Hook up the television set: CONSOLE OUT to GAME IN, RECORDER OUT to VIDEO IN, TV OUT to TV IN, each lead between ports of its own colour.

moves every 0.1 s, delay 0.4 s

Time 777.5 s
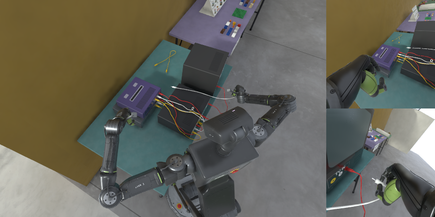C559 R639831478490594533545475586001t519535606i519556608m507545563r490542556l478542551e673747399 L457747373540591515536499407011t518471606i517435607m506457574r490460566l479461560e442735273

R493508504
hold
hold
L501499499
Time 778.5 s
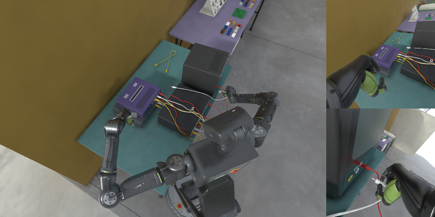C559 R630843486488594533541474588001t519535606i519556608m507545563r490543556l478542551e663754406 L457747373540591515536499407011t518471606i517435607m506457574r490460566l479461560e442735273

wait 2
R494498502500499499500
R488498505500498498500
R484497508499497497500t500516491
R483496509499497496500
R484497508499498497500e484497510
R489498505499499498500
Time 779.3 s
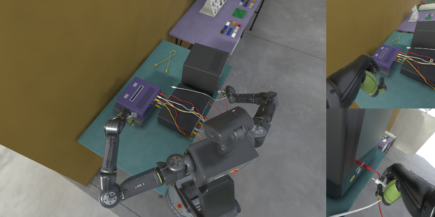C559 R628843487488594533539474588001t519535606i519556608m507545563r490543556l478542551e662754407 L457747373540591515536499407011t518471606i517435607m506457574r490460566l479461560e442735273

R494498502500499498500
hold
R501499499500500500500
hold
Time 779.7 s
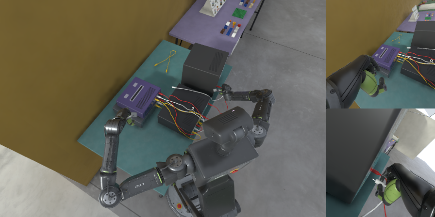C559 R621842491492595530535474590001t518535606i519556608m507545563r490543556l478542551e655753411 L457748373540590515536499407011t518471606i517435607m506457574r490460566l479461560e442735273

hold
R499499501500502502500
R497499502501503503500
R496499502
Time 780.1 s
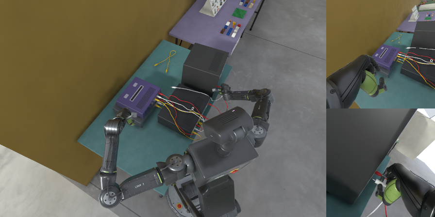C559 R620842491492595530534474590001t518535606i519556608m507545563r490543556l478542551e655753412 L457747373540590515536499407011t518471606i517435607m506457574r490460566l479461560e442735273

R497499502
R497499502
R496499501500501501500
R494499502500502501500
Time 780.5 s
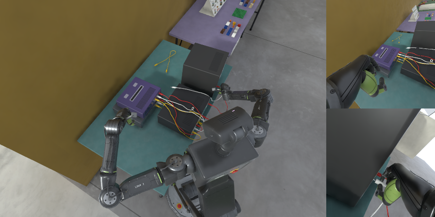C559 R619842492491594531537474589001t518535606i519556608m507545563r490543556l478542551e654754412 L457747373540590515536499407011t518471606i517435608m506457574r490460566l479461560e442735273

R493499502
R494499502500501500500
hold
hold
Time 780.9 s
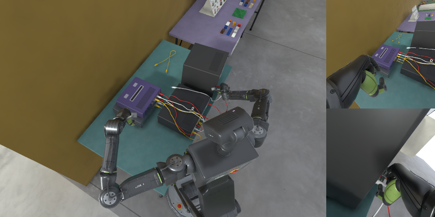C559 R618842492491594532539474588001t517535606i519556608m507545563r490543556l478542551e652755413 L457747373540591515536500407011t518471606i517435607m506457574r490460566l479461560e442735273

hold
hold
hold
R495500501500502501500
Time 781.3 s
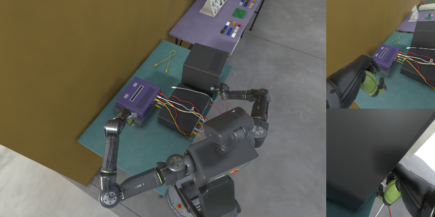C559 R618842493492594532541474588001t516535606i519556608m507545563r490543556l478542551e651755413 L457747373540591515536499407011t518471606i517435607m506457574r490460566l479461560e442735273

R493500502500505502500
R491500503500506502500
R491500503501507502500
R490500503501507503500
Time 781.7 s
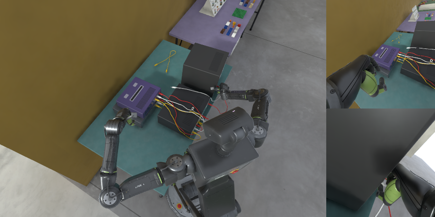C559 R618842493492594532542474587001t516535606i519556608m507545563r490543556l478542551e651755413 L457747373540591515536499407011t518471606i517435607m506457574r490460566l479461560e442735273

R489500503501506502500
R488499503500505502500
R487499503500504502500
hold
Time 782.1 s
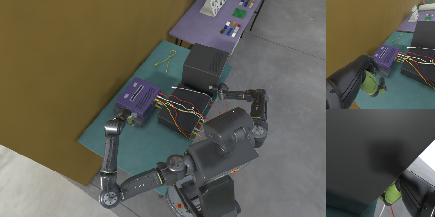C559 R616842493493594535552474581000t514535606i519556608m507545563r490543556l478542551e648757414 L457747373540591515536500407011t518471606i517435607m506457574r490460566l479461560e442735273

R488499503t508516491i504484489
hold
hold
R492499501499493500500e499495502
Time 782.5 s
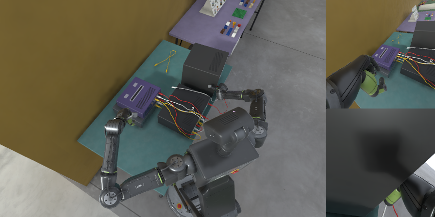C559 R616842493494593536558474577000t512536605i519556608m507545563r490543556l478542551e646758415 L457747373540591515536500407011t518471606i517435607m506457574r490460566l479461560e442735273

R495498499498488498500
R495498498498490498500
R494497498
R491497500500502501500
R488498502501507503500
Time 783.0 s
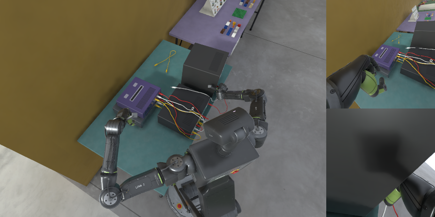C559 R616842493493593535553474581000t513536605i519556608m507545563r490543556l478542551e648756414 L457747373540591515536500407011t518471606i517435607m506457574r490460566l479461560e442735273

R485498503502509503500
R484498504501507502500
R485497504500504502500
R489497503
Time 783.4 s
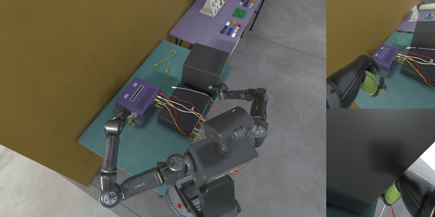C559 R616842493493594534551475582000t514535605i519556608m507545563r490543556l478542551e647756414 L457747373540591515536499407011t518471606i517435607m506457574r490460566l479461560e442735273

hold
hold
R496498501t503508496i502491495
R501499500t500499500i500499500
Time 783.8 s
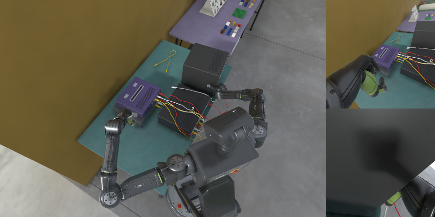C559 R614842494494593535560475576000t513536605i519556608m507545563r490543556l478542551e645757415 L457747373540591515536500407011t518471606i517435608m506457574r490460566l479461560e442735273

R502499499500499500500t500498500i500502500
Rt500495502i499504500
R500500500t502493500i499509499m500499503r500499502l500499501
R501499499t504493500i499509499m500499506r501497503l501498505
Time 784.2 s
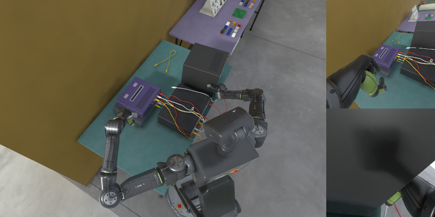C559 R615842494493593536560475576001t512535606i519556608m507545563r490543556l478542551e645757415 L457747373540591515536499407011t518471606i517435607m506457574r490460566l479461560e442735273

R503495497t504498500i499508500r500498506l500499503
R504490495i500503500m500500506r500499504l501499505
R505484492i500499500m500499505l501499504
R506478489t501501500m500499504r500500502e516484496
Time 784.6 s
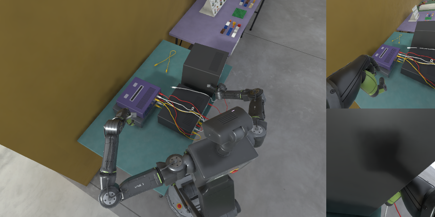C559 R614842494493593536559475577012t514528606i518565607m507544566r490541558l478541553e646757415 L456747373540590515536499407011t518471606i517435607m506457574r490460566l479461560e442735273

R506473481r500500502l500500502e520481494
R505470472500499500500i500499501m500500501r500500502e525482490
R502466466500498501500r500500502l500500501e529480486
R500463462499497501500r500500502
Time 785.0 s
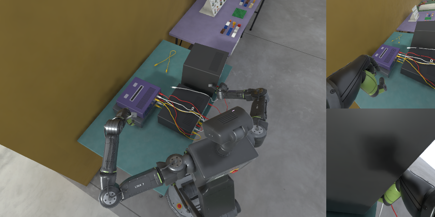C559 R616837491493593536559475577012t517528607i517567607m507544572r490540562l479539558e649755414 L457747373540590515536499407011t518471606i517435607m506457574r490460566l479461560e442735273

R497463460498495501500r500500502
R493464461498494501500
R487464463498493501500
R480466465497492501500
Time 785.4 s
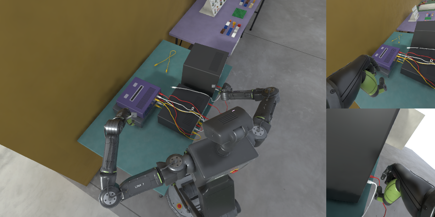C559 R617824478492593536558475578011t517529606i517566608m507543574r490540565l478539559e660746409 L457747373540590515536499407011t518471606i517435607m506457574r490460566l479461560e442735273

R471470470496492502500e500488499
R462473476496492502500
R454479484495492501500
R450486491494492501500
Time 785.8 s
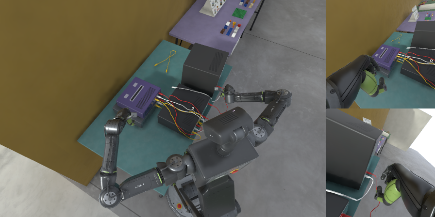C559 R611806460487594532549479584011t517529606i517566608m507543574r490540566l478539559e673740400 L457747373540590515536499407011t518471606i517435607m506457574r490460566l479461560e442736273

R448491497494493501500e460488526
R448494502494495501500
R448497508495496501500
R448501511495496500500
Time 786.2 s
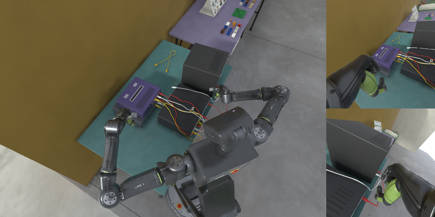C559 R591797452481595523539486591011t517529606i517566608m507543574r490540566l478539559e664735407 L457747373540591515536499407011t518471606i517435607m506457574r490460566l479461560e442735273

R451504516496497500500
R454507521497498500500e453503512
R455509525498499500500e451504509
R457511527499500500500e450509506
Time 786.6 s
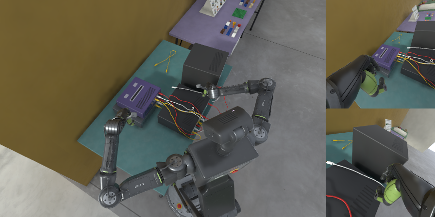C559 R568797455479597513533494594011t517529606i517566608m507543574r490540566l478539559e644733418 L456748373540591515536499407011t518471606i517435607m506457574r490460566l479461560e442735273

R459514527499500500500e451514503
R461517527499500499500e450517499 Le499501501
R463519526e449519495
R469521522500500500500e455521492
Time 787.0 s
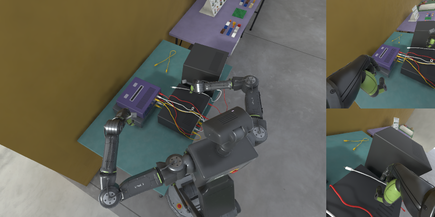C559 R547801466480598508531498595011t517529606i517566608m507543574r490540566l478539559e622735422 L456747373540590515536499407011t518471606i517435607m506457574r490460566l479461560e442735273

R476519517
R484518511
R493510506
hold
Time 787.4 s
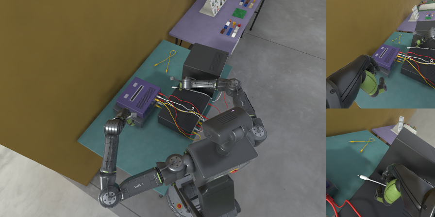C559 R530809477481598506531500595011t517529606i517566608m507543574r490540566l478539559e601743420 L456747373540590515536499407011t518471606i517435607m506457574r490460566l479461560e442735273

hold
R503499500500500500500
hold
hold
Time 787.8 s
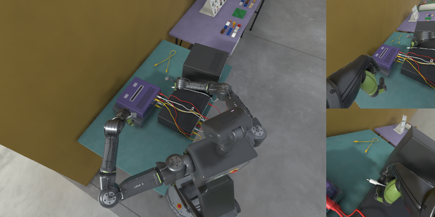C559 R525815480481598506531500595011t517529606i517566608m507543574r490540566l478539559e593748418 L456747373540590515536499407011t518471606i517435607m506457574r490460566l479461560e442736273

hold
hold
hold
hold
hold
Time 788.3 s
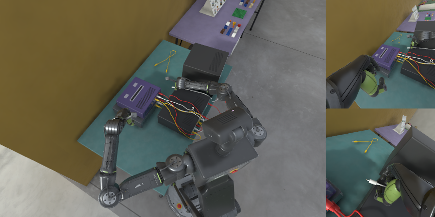C559 R526815481481598506531500595011t517529606i517566608m507543574r490540566l478539559e593748418 L456747373540590515536499407011t518471606i517435607m506457574r490460566l479461560e442736273

R502499500
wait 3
R496502503500498500500
R491506506500497501500
R492509504500497501500
R495510502501498500500
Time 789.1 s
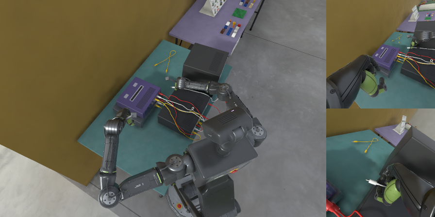C559 R526815481481598506531500595011t517529606i517566608m507543574r490540566l478539559e593748418 L456747373540590515536499407011t518471606i517435607m506457574r490460566l479461560e442736273

R499509501501499500500
R501507500
R502506500
R501504499
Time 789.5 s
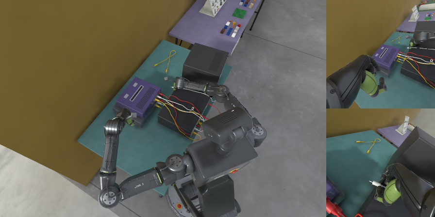C559 R523818483480598505527501596011t517529606i517566608m507543574r490540566l478539559e588752416 L456747373540590515536499407011t518471606i517435607m506457574r490460566l479461560e442736273

R501501499
hold
hold
R501499499t500505500i501495500
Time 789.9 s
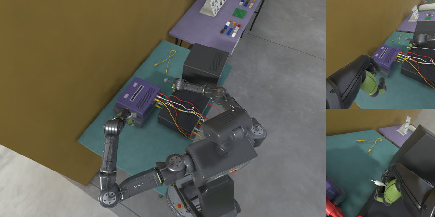C559 R522822483480598505527500596011t517529606i517566608m507543574r490540566l478539559e587754415 L457747373540590515536499407011t518471606i517435607m506457574r490460566l479461560e442736273

R501499498
Ri500494500
R501499499i500495500
Rt500501500i500494500
R501500499t500498500i500499499
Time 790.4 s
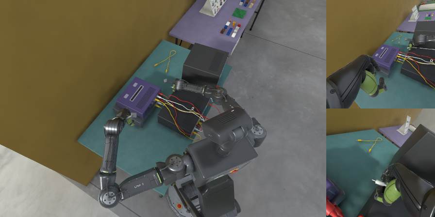C559 R522822483480598506527500596009t517530607i518564608m507543574r490540566l478539559e587754415 L456747373540590515536499407011t518471606i517435607m506457574r490460566l479461560e442736273

Rt501504497i501494496m500500499r500500499l501500499
Rt502512493i503488492m500500497r500500497l501500497
R501500499t502514492i503487492
R501499499t501515492i501485492m500500497r500500497l501500497
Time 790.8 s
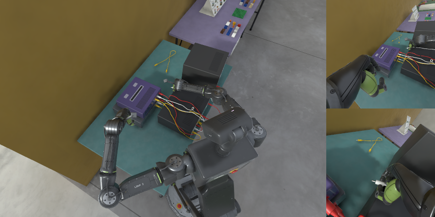C559 R522823483480598506527500596002t517533607i518558609m507543574r490540566l478539559e587754415 L456747373540590515536499407011t518471606i517435607m506457574r490460566l479461560e442736273

R502497499t501514493i499487493m500500497r500500497
R502494499t501508496i501491496m500500497l500500498
R502490499t501507496i500492496m500500497r500500497l500500498
R502488499m500500497l500500498
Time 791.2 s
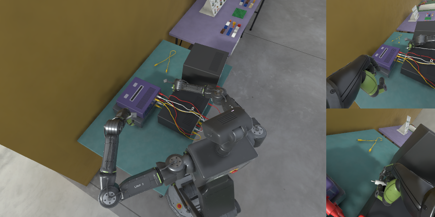C559 R522823483480598506527500596000t518534606i520556607m507543571r490540563l479539557e587754415 L457747373540590515536499407011t518471606i517435608m506457574r490460566l479461560e442736273

R502492500t501508496m500500497r500501497l500501498
hold
Rm500501498r500501498l500501498
Rt501509495r500501498
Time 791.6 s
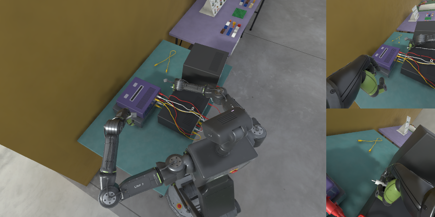C559 R522820483480598506527500596000t518534606i519556608m507543567r490540560l479540554e588752416 L456747373540590515536499407011t518471606i517435607m506457574r490460566l479461560e442736273

R502497499i502491495m500501498l500501499
R503485498t501510495r499501499
R506471497501501501500r499502499e512480507
R512459494502502501500i502490494e520470510
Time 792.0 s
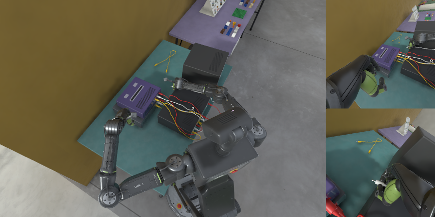C559 R522819483480598506527500596001t518534606i519556608m507544564r490541557l478541552e588752416 L456747373540590515536499407011t518471606i517435608m506457574r490460566l479461560e442736273

R518453491503503500500t501511494i502489494
R522454489503503500500t501513493i501487492
R526459486502503501500t502515491i499486491
R531467484503503501500t503517489i497485489
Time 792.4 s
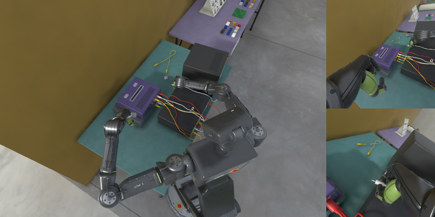C559 R523811482480598507528499596001t518534606i519556608m507545562r490542556l478542551e591748417 L456747373540590515536499407011t518471606i517435607m506457574r490460566l479461560e442736273

R535475482503503500500t504518489i502484489e536479502
R538482480503504500500
R541486478503504501500
R544490476503503501500
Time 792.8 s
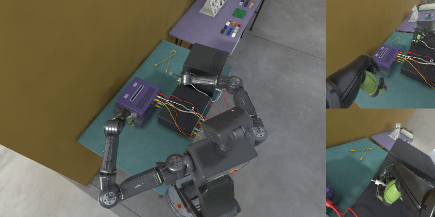C559 R535791476479597514533494594001t518535606i519556608m507545562r490543556l478542551e609733422 L456747373540590515536499407011t518471606i517435607m506457574r490460566l479461560e442735272

R547494475503503500500
R548497474503504500500e541497492
R549500474503504500500e543497489
R548504474503503500500e542501487
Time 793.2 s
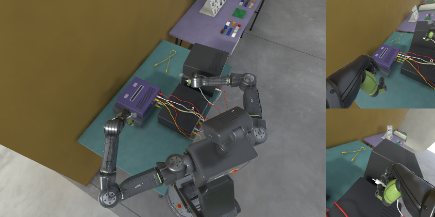C559 R552785466479596520538489592000t519535606i519556608m507545562r490543556l478542551e627728421 L456747373540590515536499407011t518471606i517435608m506457574r490460566l479461560e442736273

R549508474503503500500
R547514475503504500500
R545521476503504500500
R540529478503503500500
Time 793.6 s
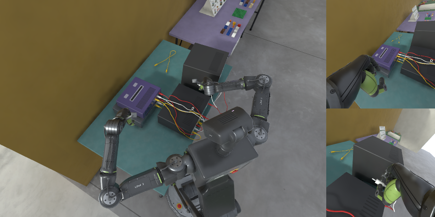C559 R570784457480594526542485589000t519535606i519556608m507545562r490543556l478542551e641727418 L457748373540590515536499407011t518471606i517435608m506457574r490460566l479461560e442736273

R535535481503503500500t501513493i503487492e523518487
R527542484503502500500t501509496i502492495m500501499r500501499l500501499
R519547487502502500500t500507497i501493496e508531494
R515551491501502500500t500507496e504536495
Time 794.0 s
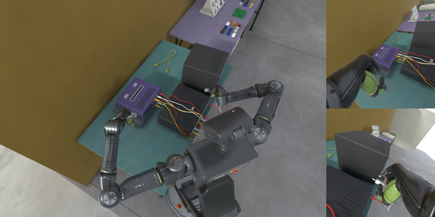C559 R589792446481593532547480586000t519535606i519556608m507545562r490543556l478542551e659732410 L457747373540590515536499407011t518471606i517435607m506457574r490460566l479461560e442736273

R512551493502501500500m500500501e499537495
R506548496502501500500t501508496i502492495r500500501l501499501e494534498
R502544498t501510495i502490494
R497536501501501500500t501512494i503488493
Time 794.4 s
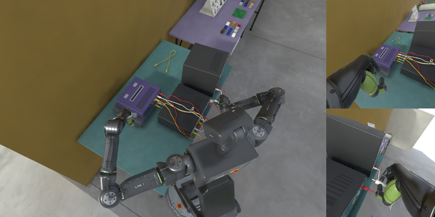C559 R601815440482592536550477584001t518534606i518556608m507546562r490544555l478543550e666747405 L457748373540591515536499407011t518471606i517435607m506457574r490460566l479461560e442735273

R494526502t501514492i503487491e489521501
R496513501t501516491i503485490e495514498
Rt501515492i503486491
R501499500t501510495i502490494m500500499r500500499l500500499
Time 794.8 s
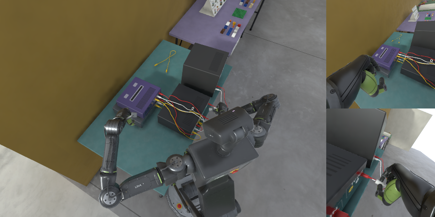C559 R602834439483591538551475582001t518535606i518556608m507546563r490543556l478542551e662759406 L457747373540591515536499407011t518471606i517435607m506457574r490460566l479461560e442735273

Rt500507497i501492496
hold
Rm500500501
hold
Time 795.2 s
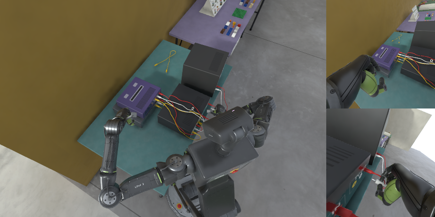C559 R600838440483591539551474582001t518535606i519556608m507546563r490543556l478542551e660763405 L457747373540590515536499407011t518471606i517435607m506457574r490460566l479461560e442735273

hold
hold
hold
hold
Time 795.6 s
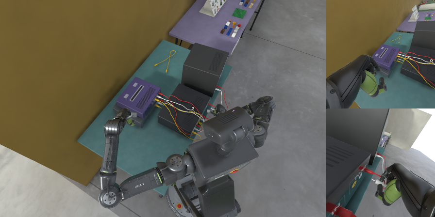C559 R601838440483591539551475582001t518535606i518556608m507546562r490543555l478542550e660763405 L457747373540590515536499407011t518471606i517435607m506457574r490460566l479461560e442735273

hold
hold
hold
R500499499
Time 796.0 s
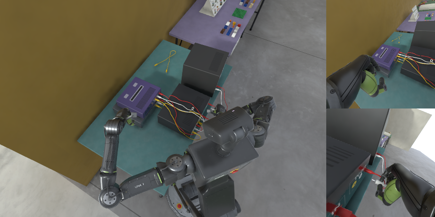C559 R601838440483591539551475582001t518535606i518556608m507546563r490543555l478542550e660763405 L457747373540590515536499407011t518471606i517435607m506457574r490460566l479461560e442735273

R497499501499500499500
R492499503499500497500
R489499505498501496500
R488499506498501496500
R490498505498500496500
R492498504498500497500
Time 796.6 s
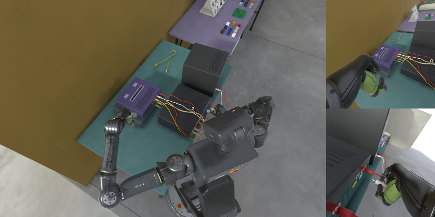C559 R599838440484591538551475582001t518535606i518556608m507546563r490543555l478542550e659763406 L457747373540590515536499407011t518471606i517435607m506457574r490460566l479461560e442735273

Rt501508496i502491495l500500501
R500499500t501510495i502489494
Rt501511495
hold
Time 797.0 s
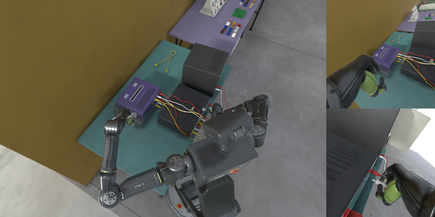C559 R595838443490593535550474583001t518535606i519556608m507546563r490543555l478542550e654764409 L456747373540590515536499407011t518471606i517435607m506457574r490460566l479461560e442735273

hold
R498500501500501499500
R495500502
R495499503500501499500
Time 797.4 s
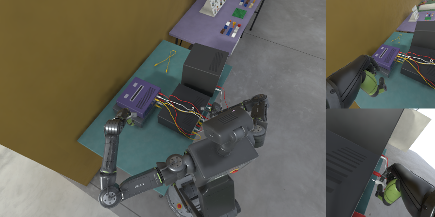C559 R594837443491593534550474583001t518535606i518556608m507546563r490543555l478542551e653764409 L457747373540590515536499407011t518471606i517435608m506457574r490460566l479461560e442735273

R496499503500502500500
R496499502501502501500
R496499502501502501500t502513493i502487492
Rt503514492i503486491
